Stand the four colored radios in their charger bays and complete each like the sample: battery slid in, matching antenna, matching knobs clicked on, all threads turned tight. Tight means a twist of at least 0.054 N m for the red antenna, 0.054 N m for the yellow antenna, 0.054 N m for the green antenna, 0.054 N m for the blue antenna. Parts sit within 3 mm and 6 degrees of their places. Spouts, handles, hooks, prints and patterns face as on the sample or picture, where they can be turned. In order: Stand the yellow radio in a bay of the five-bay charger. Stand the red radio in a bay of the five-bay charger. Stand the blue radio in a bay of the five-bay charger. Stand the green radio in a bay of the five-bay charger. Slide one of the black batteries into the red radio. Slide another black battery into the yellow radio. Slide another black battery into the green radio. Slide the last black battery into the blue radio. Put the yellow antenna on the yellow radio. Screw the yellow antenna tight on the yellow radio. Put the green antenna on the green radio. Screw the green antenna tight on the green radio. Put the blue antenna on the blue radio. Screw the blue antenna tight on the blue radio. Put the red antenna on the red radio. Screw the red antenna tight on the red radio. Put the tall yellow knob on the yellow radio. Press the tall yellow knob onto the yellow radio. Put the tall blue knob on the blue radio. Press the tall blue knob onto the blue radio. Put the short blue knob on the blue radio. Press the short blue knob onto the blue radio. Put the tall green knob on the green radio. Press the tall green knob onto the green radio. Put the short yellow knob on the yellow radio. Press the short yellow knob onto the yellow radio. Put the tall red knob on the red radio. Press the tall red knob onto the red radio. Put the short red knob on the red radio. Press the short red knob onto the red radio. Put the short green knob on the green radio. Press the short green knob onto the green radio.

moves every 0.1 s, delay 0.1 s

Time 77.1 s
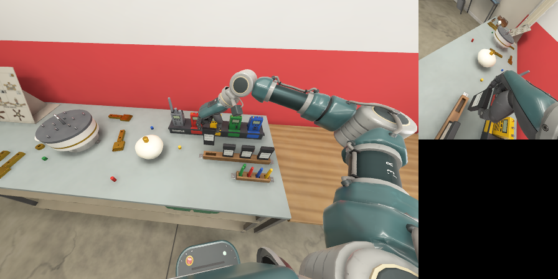C549 R501601349500600500400500509031t515514624i515577625m507544564r490541557l478541551e593556309 E491550

R481470548r500502499
R481469548501501500500
R481469548
R481472547
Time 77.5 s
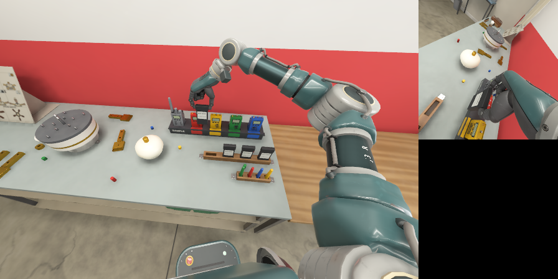C549 R492586371500600500400500509032t515514624i515577625m507545563r490543556l478542551e576551318 E491550

R483485542
R486499534
R492511519
R498516506e492504501
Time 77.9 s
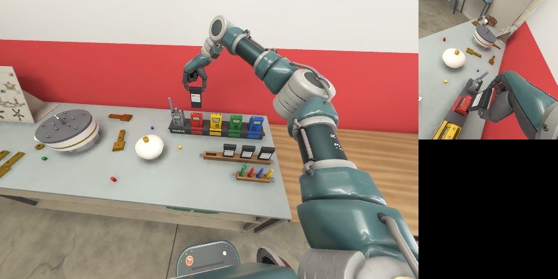C549 R485579389500600500400500510032t515514624i515577625m507545563r490543556l478542551e555547324 E491550

R501512500
hold
hold
hold
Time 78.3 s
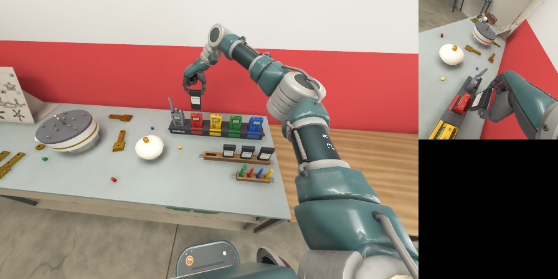C549 R485585391500600500400500510032t515514624i515577625m507545563r490543556l478542551e553548324 E491550

hold
hold
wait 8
R500505498500499500500
R500511498500498499500
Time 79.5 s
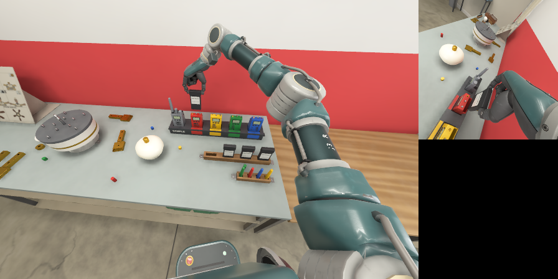C549 R485585391500600500400500510032t515514624i515577625m507545563r490543556l478542551e553548324 E491550

R499515498499498499500
R498514497
R499512495
R500509494
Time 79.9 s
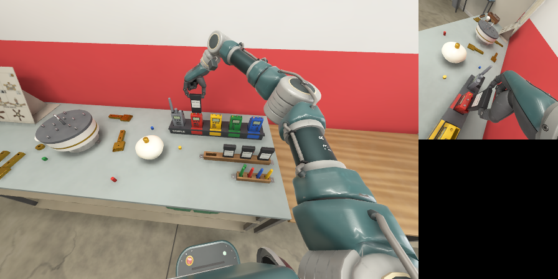C549 R485590391501600499400501507032t515514624i515577625m507545563r490543556l478542551e552551324 E491550

R500509495
R499509498
R499510499
R499509499
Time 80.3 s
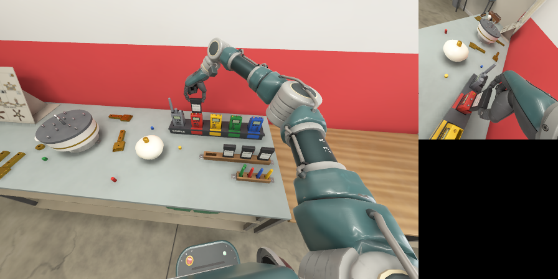C549 R485595390501600500400501508032t515514624i515577625m507545563r490543556l478542551e554554324 E491550

R499506498
hold
hold
hold
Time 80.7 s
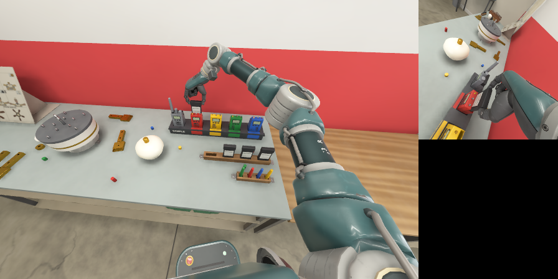C549 R485598390501600499400501507032t515514624i515577625m507545563r490543556l478542551e554556324 E491550

R500507499
R500516499
R499523499
R499524499
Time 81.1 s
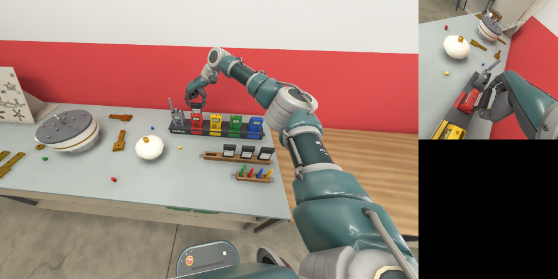C549 R485602390501600499400501507032t515514624i515577625m507545563r490543556l478542551e554557324 E491550

R499524498
R499523498e498508499
R499518498e496508500
R500512499501500500500e497507500
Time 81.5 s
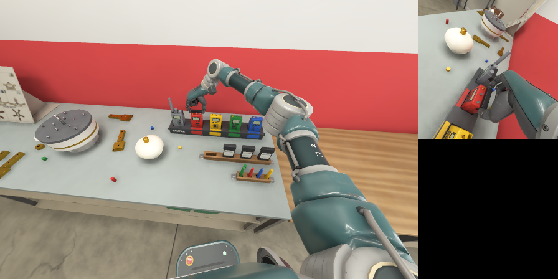C549 R485612390501600499400501508032t515514624i515577625m507545563r490543556l478542551e554562324 E491550

R499507498
hold
hold
R499499499
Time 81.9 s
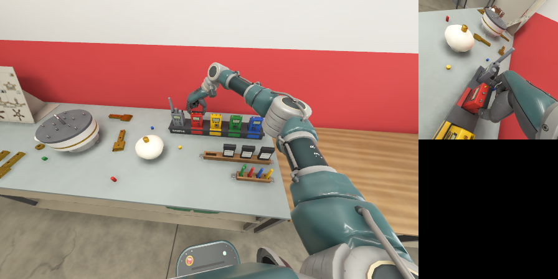C549 R484614391500600500400500507032t515514624i515577625m507545563r490543556l478542551e554563324 E491550

hold
hold
hold
R500501498t501521496i503480496
R500502498t500510499i501491499
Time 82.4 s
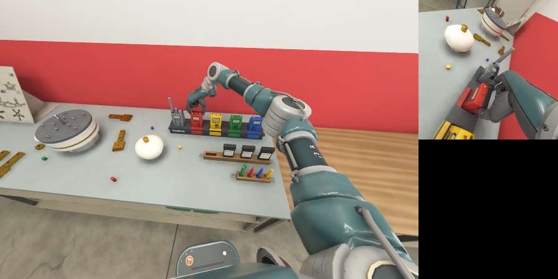C549 R484614391501600500400501507032t515514624i515577625m507545563r490543556l478542551e554563324 E491550

Rt500499500i499500500
R499499499i499501500
R499488499t500498500i500501500
R501475497t500498500i500502500
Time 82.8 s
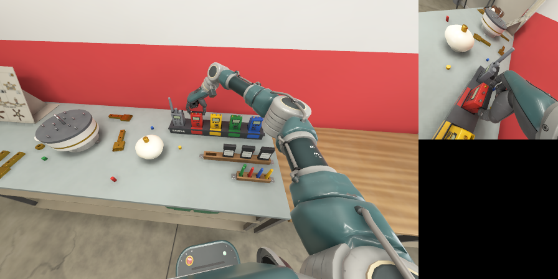C549 R484614391501600500400501507035t515512624i514579625m507545563r490543556l478542551e554563324 E491550

R508465487t500496500i500503500
R518467475t500494500i500508500m500499505r500498504l501498503
R529480461500501500500t500496500m500499506l500499502e556491485
R537496450m500500506r500498507l500498505
